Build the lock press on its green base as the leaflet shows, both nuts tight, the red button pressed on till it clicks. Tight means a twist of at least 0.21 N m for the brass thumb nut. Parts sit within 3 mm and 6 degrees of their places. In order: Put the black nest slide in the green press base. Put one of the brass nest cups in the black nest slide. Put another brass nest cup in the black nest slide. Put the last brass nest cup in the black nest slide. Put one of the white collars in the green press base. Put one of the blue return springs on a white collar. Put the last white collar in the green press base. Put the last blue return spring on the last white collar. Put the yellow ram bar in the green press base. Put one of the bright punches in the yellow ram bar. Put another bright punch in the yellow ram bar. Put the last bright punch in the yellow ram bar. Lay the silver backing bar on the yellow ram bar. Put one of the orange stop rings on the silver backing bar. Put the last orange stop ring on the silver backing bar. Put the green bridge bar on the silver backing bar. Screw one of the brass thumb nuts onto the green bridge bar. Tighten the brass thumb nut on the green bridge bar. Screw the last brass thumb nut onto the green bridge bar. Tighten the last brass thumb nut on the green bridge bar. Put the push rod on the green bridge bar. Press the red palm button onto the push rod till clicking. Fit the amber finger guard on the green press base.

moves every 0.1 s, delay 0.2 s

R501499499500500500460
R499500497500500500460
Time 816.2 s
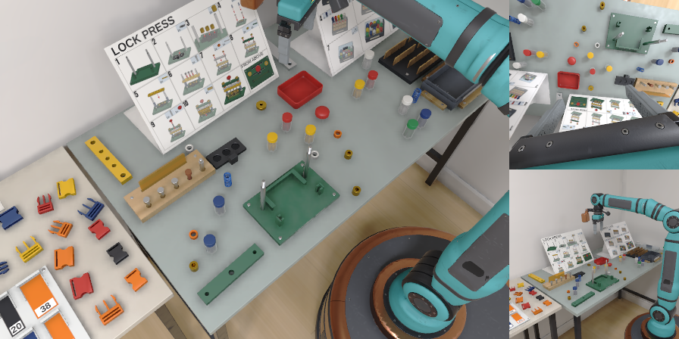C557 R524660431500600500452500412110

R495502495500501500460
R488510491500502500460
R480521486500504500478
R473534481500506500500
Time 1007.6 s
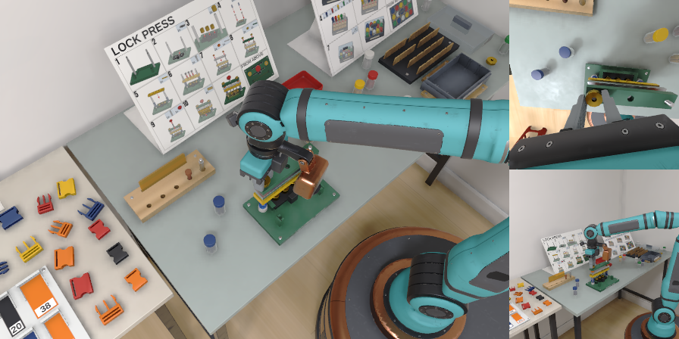C557 R506702371500600500557500582028

R501499500500573500500
R501499500500574500500
R501499500500574500500
R501499500500575500500
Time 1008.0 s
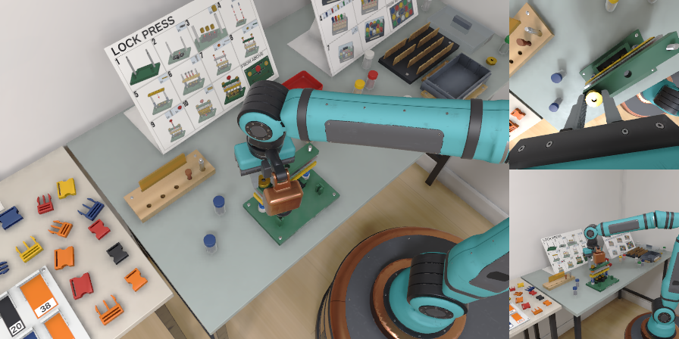C557 R506702371500600500598500521028

R501499500500575500500
R501499500500575500500
R501499500500574500500
R501499500500574500500
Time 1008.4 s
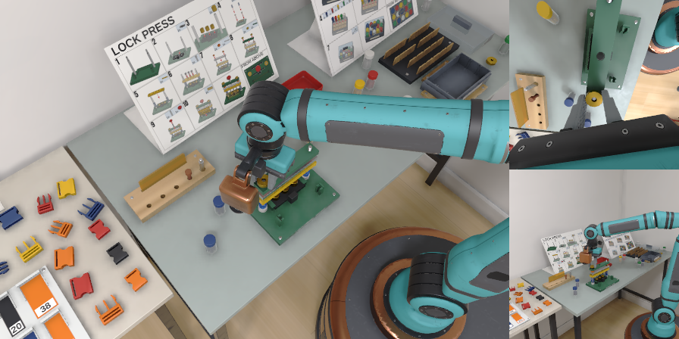C557 R506702371500600500582500443028

R501499500500574500500
R501499500500575500500
R501499500500575500500
R501499500500575500500
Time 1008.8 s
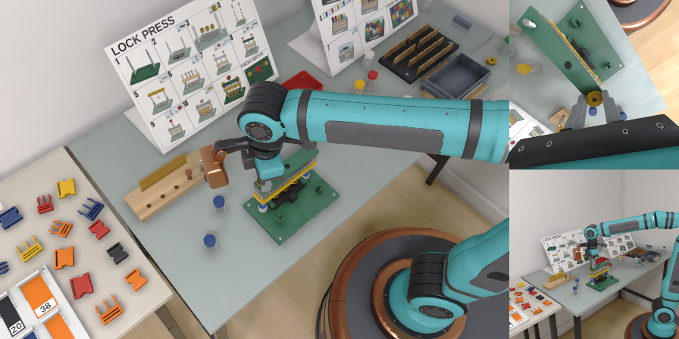C557 R506702371500600500526500403028

R501499500500574500500
R501499500500574500500
R501499500500574500500
R501499500500574500500
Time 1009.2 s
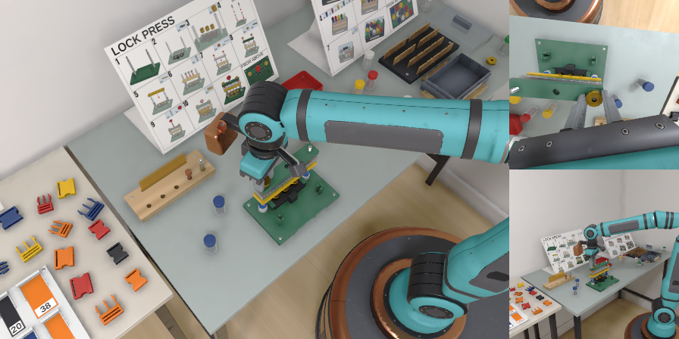C557 R506702371500600500440500420028

R501499500500574500500
R501499500500575500500
R501499500500575500500
R501499500500575500500
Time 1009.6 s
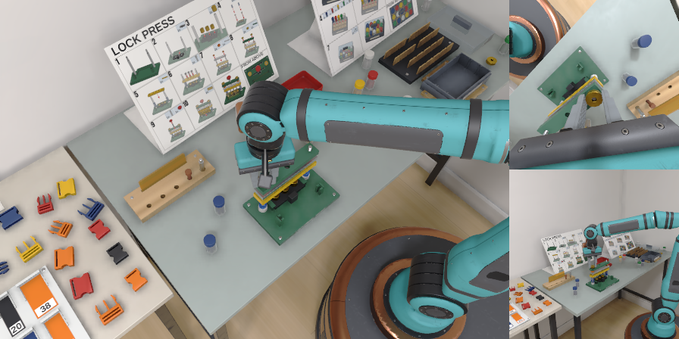C557 R506702371500600500401500488028

R501499500500574500500
R501499500500574500500
R501499500500574500500
R501499500500575500500
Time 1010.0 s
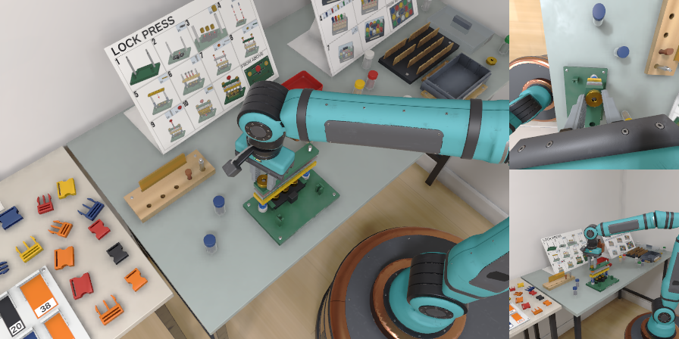C557 R506702371500600500423500564028

R501499500500567500500
R501499500500550500500
R501499500500531500510
R501499500500515500508
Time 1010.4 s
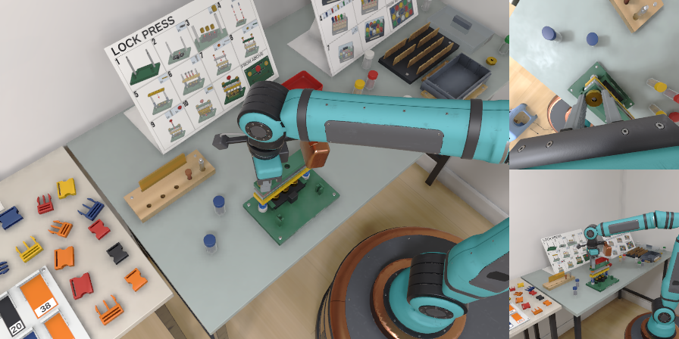C557 R506702371500600500482500598028

hold
hold
R501499500500490500500
R501499500500468500500
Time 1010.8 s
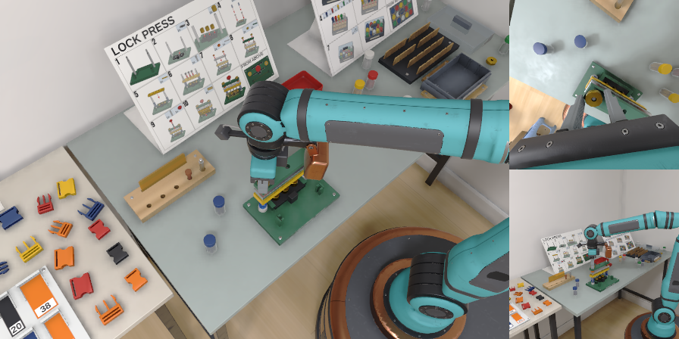C557 R506702371500600500509500600036

R501499499500446500500
R501499499500431500500
R501499499501425500500
R501499500501424500500
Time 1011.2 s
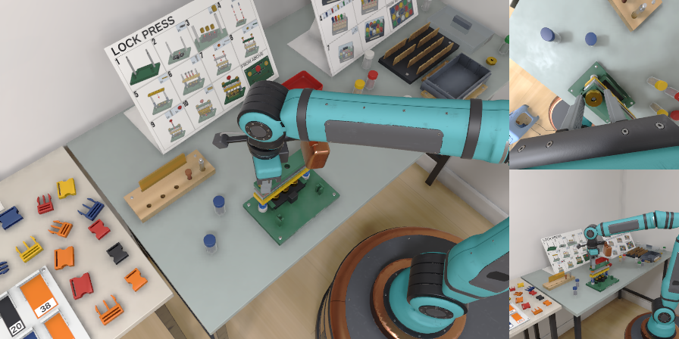C557 R506702371500600500475500597036

R501499500501424500500
R501499500500424500500
R501499500500424500500
R501499500500423500500
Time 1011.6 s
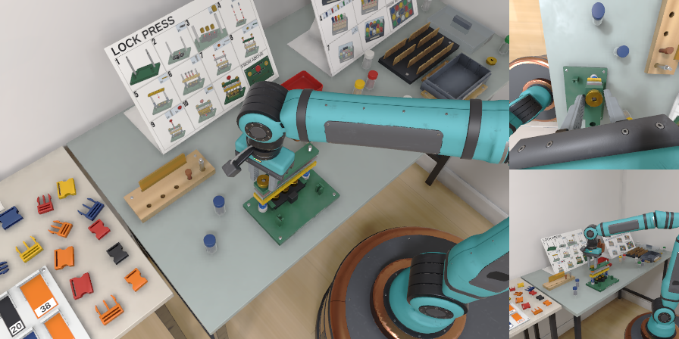C557 R506702371500600500412500548036

R501499500500423501500
R501499499500423501500
R501499499500424501500
R501498499500424500500
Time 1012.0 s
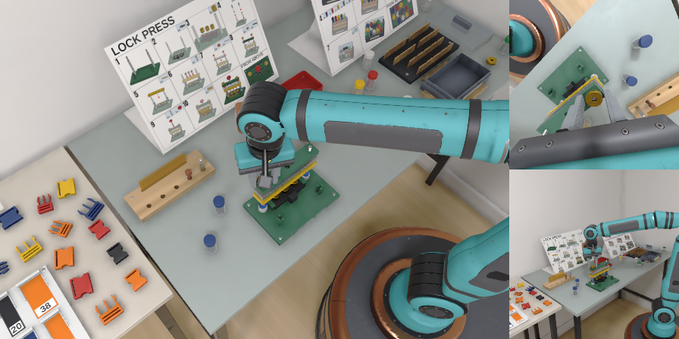C557 R506702371501600500403501477036

R501498500500424500500
R501499500500423500500
R501499500500423500500
R501499500500423500500
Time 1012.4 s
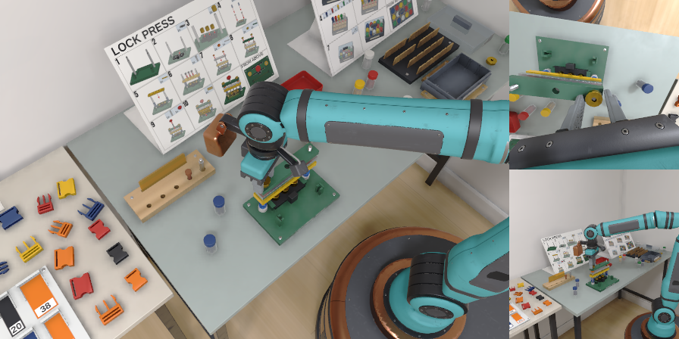C557 R506702371500600500460500408036

R501499500500424500500
R501499500500424500500
R501499500500424500500
R501499500500432500500
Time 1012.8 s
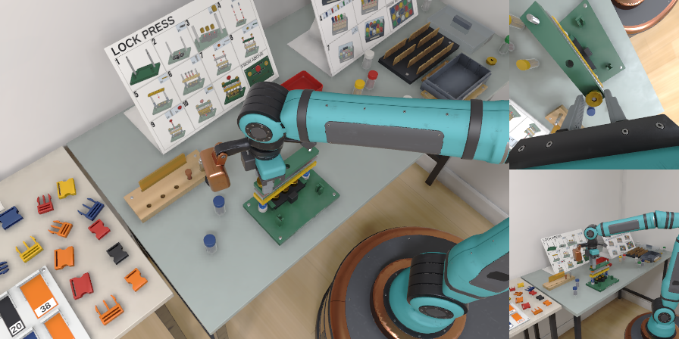C557 R506702371500600500532500405036

R501499500500449500500
R501499500500468500464
hold
hold
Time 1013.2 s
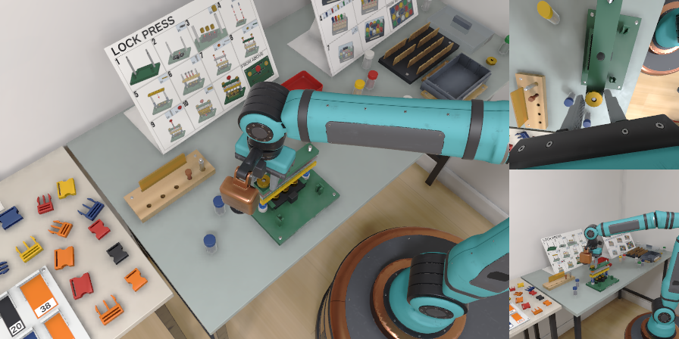C557 R506702371500600500590501457036

hold
hold
hold
R501499500499521500500
R501499500499543500500
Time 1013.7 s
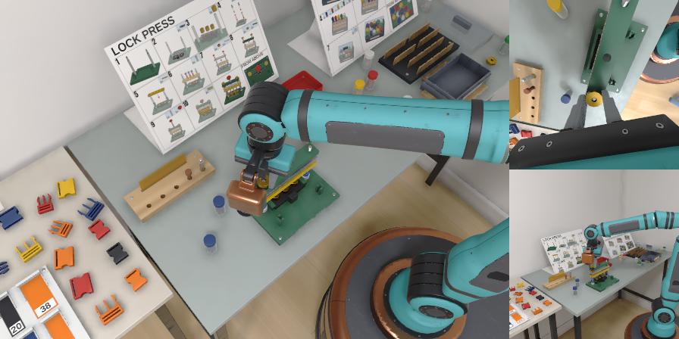C557 R506702371500600500594501465028

R501499500499561500500
R501499500500568500500
R501499500500570500500
R501499500500571500500
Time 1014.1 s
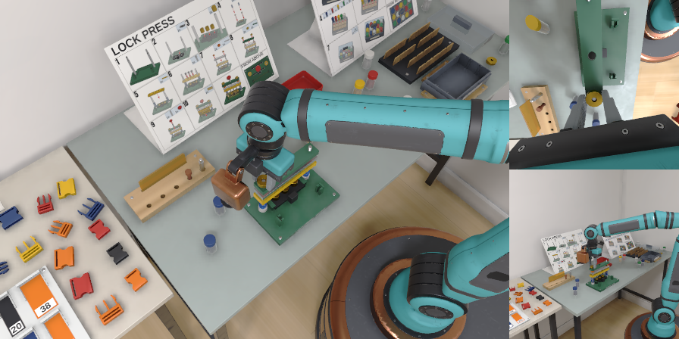C557 R506702371500600500571500429028

R501499500500571500500
R501499500500571500500
R501499500500570500500
R501499500500571500500
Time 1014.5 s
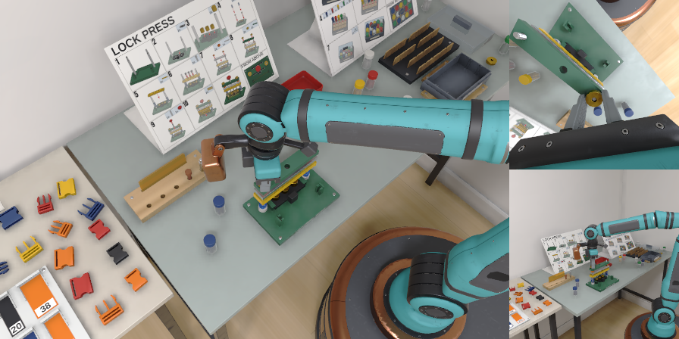C557 R506702371500600500502500400028

R501499500500571500500
R501499500499570500500
R501499500499564500500
R501499500500557500500
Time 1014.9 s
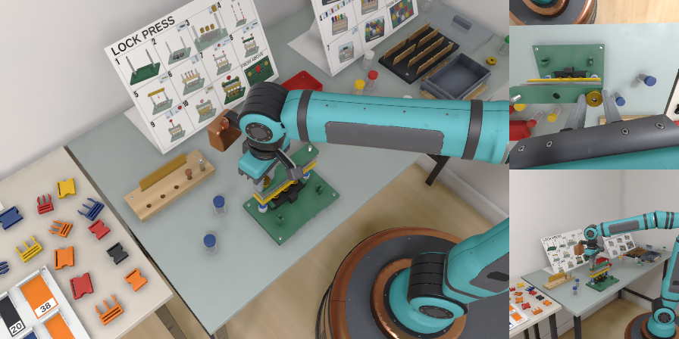C557 R506702371500600500432500427028

R501499500500552500500
R501499500500549500500
R501499500500549500500
R501499500500548500500
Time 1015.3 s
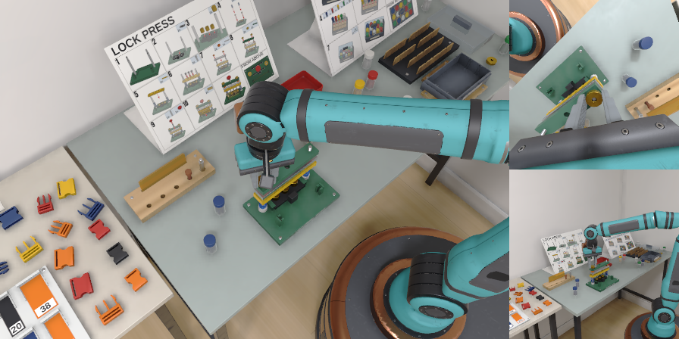C557 R506702371500600500402500481028

R501499500500549500500
R501499500500547500500
R501499500500535500500
R501499500500521500500
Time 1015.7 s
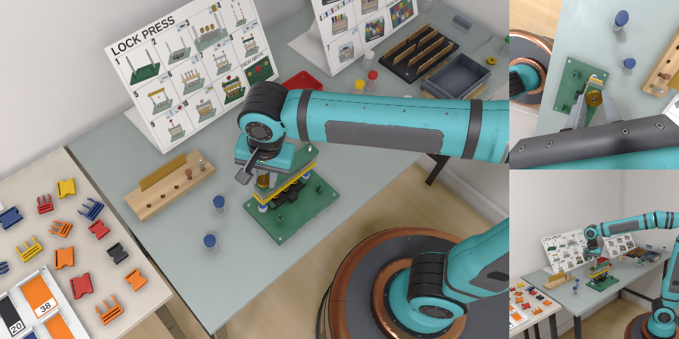C557 R506702371500600500405500532028

hold
hold
hold
hold
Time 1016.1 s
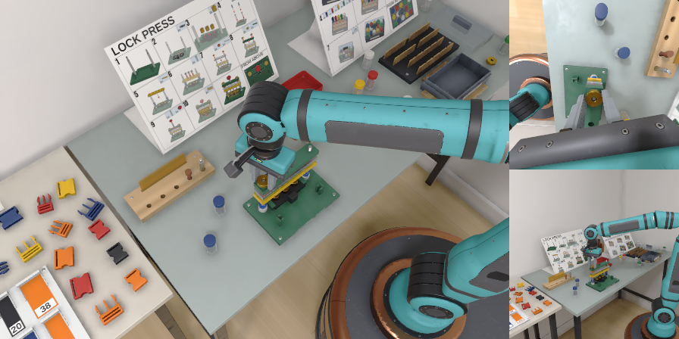C557 R506702371500600500415500553029

R501499499500501500510
R501499499500501500509
hold
hold
R501495500
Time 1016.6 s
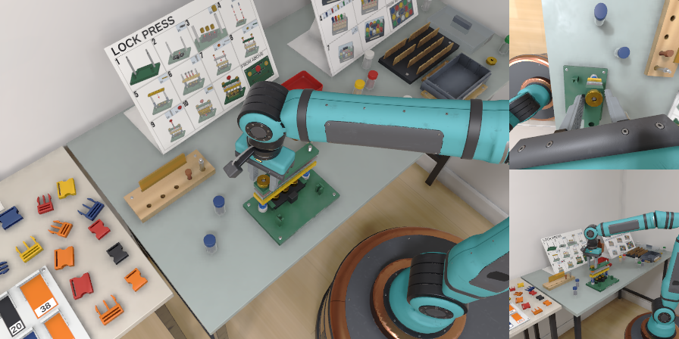C557 R506702371500600500416500554038

R501487500
R508479505500499500500
R521473515500497500500
R537475526500495500500
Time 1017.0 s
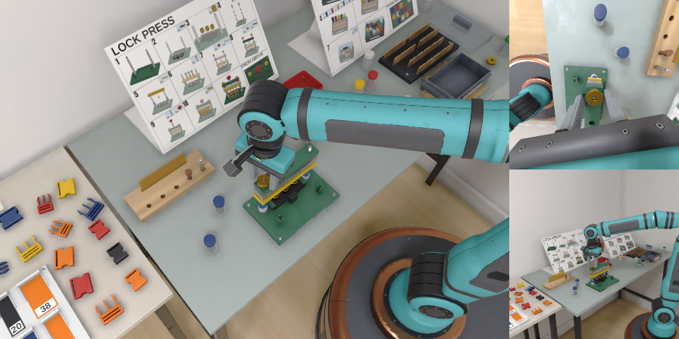C557 R506700371500600500416500554038

R551482535500494500500
R559492541500493500505
R562501544501492500500
R563506546501491500500
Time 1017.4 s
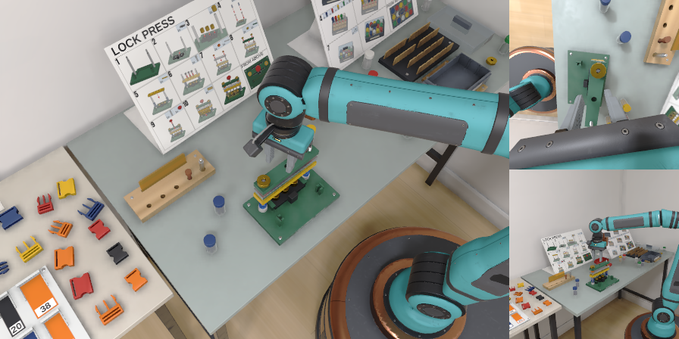C557 R517694379500600499413500550039

R564509546501491500500
R565510546501491499500
R565511545501491499500
R565511545501490499500
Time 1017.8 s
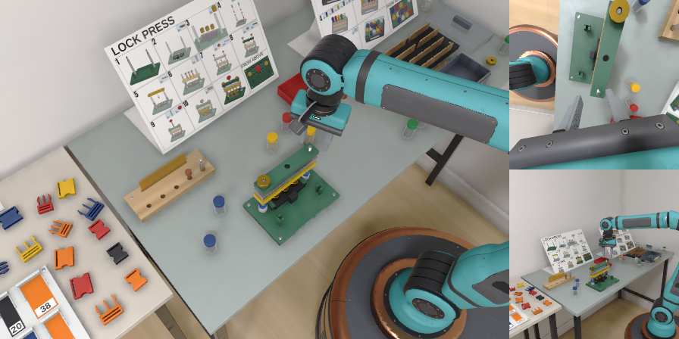C557 R537695393499600499409500542043

R564511545501490499500
R564511546501489499500
R564510546501489499500
R565510546501489499500
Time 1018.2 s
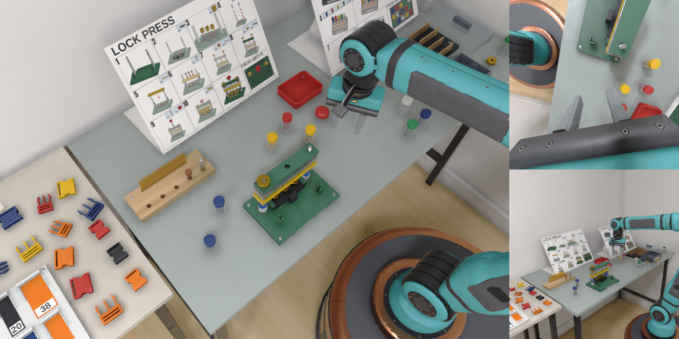C557 R556699407499600499405500532043

R565510546501489499500
R565511546501489499500
R565511546501488499500
R565511546501488499500
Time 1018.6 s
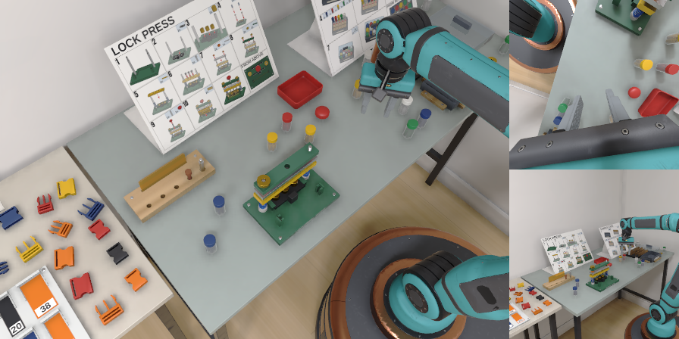C557 R576702421499600499402499520043

R566511546501488499500
R565511546501488499500
R565511546501488499500
R565511545501488499500
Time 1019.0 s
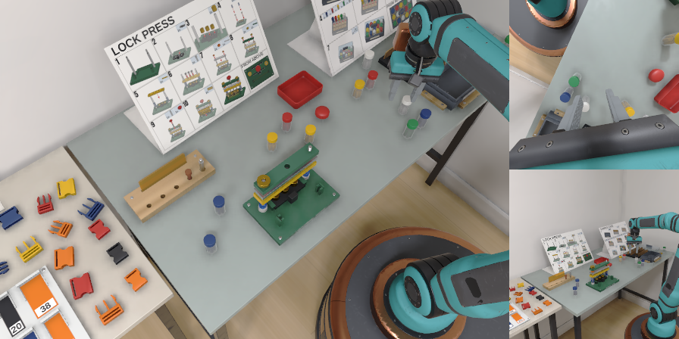C557 R596706435499600499400499508043

R565511546501489499500
R565511545501489499500
R565511546501489499500
R565511546501489499500
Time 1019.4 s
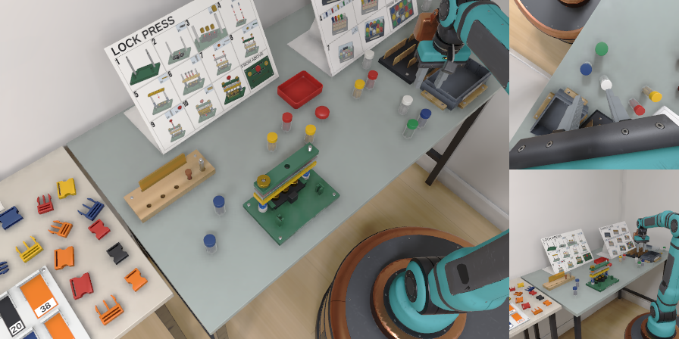C557 R615709449499600499400499495043

R565511545500489499500
R565511545500489499500
R565511545500490499500
R564511546501490499500
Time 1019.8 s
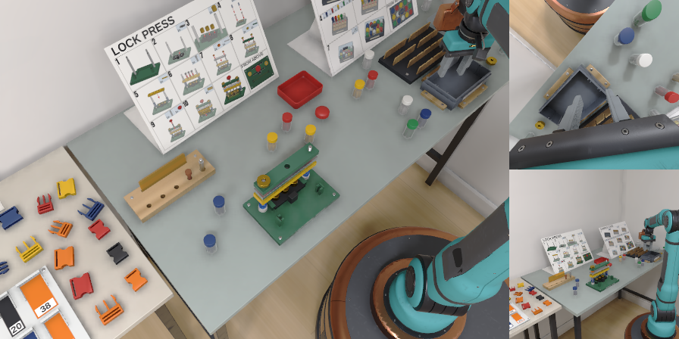C557 R635713463499600499401499484043

R564511546501491499500
R564512546501491499500
R564513545500491499500
R562516544500492499500
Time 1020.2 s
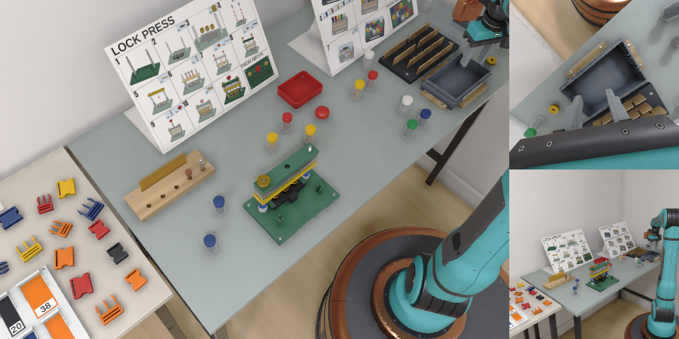C557 R655716477499600500404499473043

R559520542500493499500
R550522535501494499500
R536523525
R521518514501497500500
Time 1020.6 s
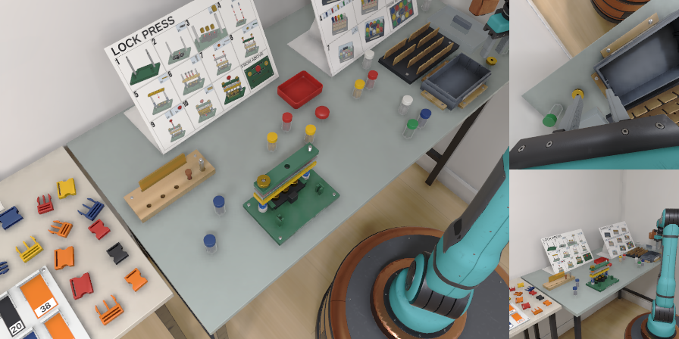C557 R674721491499600499406499465043

R510511506
hold
hold
hold
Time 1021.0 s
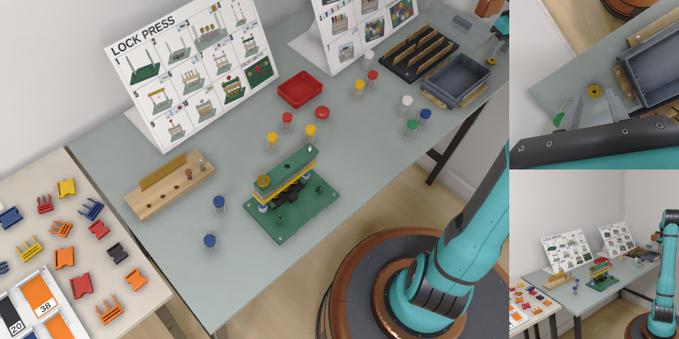C557 R681727496499600500407499462043

hold
hold
hold
R499499498
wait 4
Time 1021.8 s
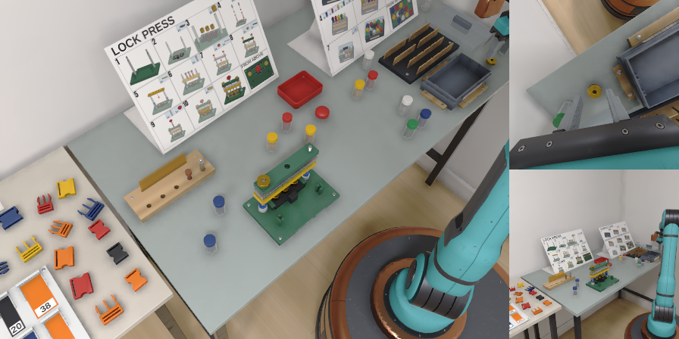C557 R681727496500600500407500462043

R500502499
R500506500
R500513501
R500518501
R500518500
R500515499
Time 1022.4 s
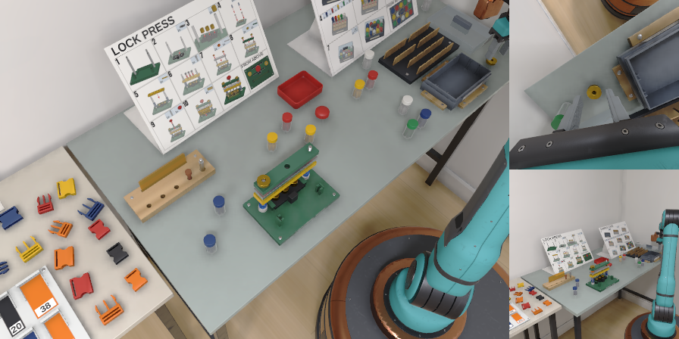C557 R681729496500600500407500462043

R500509499
hold
hold
R500500499
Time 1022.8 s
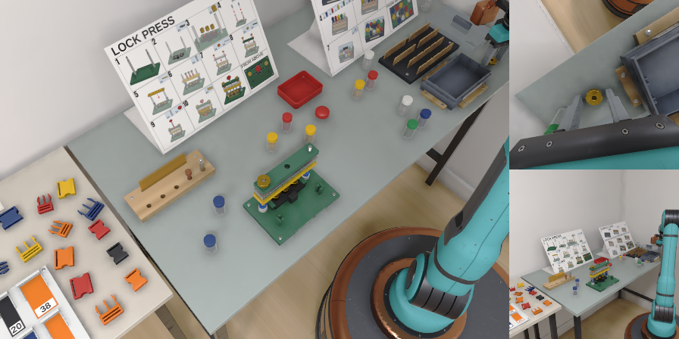C557 R681734497500600500407500462043

R500499499500500500460
R501499499500500500460
R501499499500500500460
R501499499500500500490
